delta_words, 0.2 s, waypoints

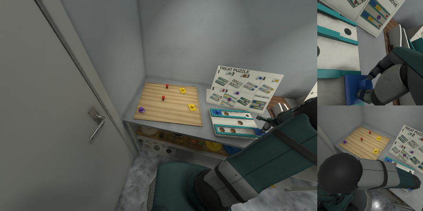R 668 621 316, 3 99 -16, 74 9 67, 10, tips 15 29 125, 15 64 126, 7 44 69. Base. Camera 678, 0 76 65, 100 0 0

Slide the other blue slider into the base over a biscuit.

R left 2 down 2 tipaway 2 tipright 3 close 10t500505499i501497499m500500501 B500500500
